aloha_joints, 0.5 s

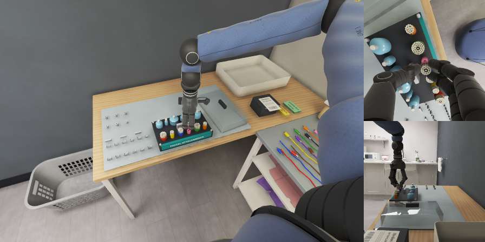R joints 104 49 -117 118 -71 0 5, 654 -288 126, 0 0 -100, -88 47 0, 13, tips 0 -18 176, 15 17 178, -15 17 178. Torso joints 702. Camera 130 -38 757, 63 -26 -73, -38 -93 0
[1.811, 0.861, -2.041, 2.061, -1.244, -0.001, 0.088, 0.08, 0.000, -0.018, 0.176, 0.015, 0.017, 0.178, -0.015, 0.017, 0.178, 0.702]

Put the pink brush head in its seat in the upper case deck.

[1.803, 0.855, -2.044, 2.047, -1.248, 0.006, 0.089, 0.00, 0.000, -0.013, 0.175, 0.015, 0.014, 0.177, -0.015, 0.012, 0.176, 0.701]
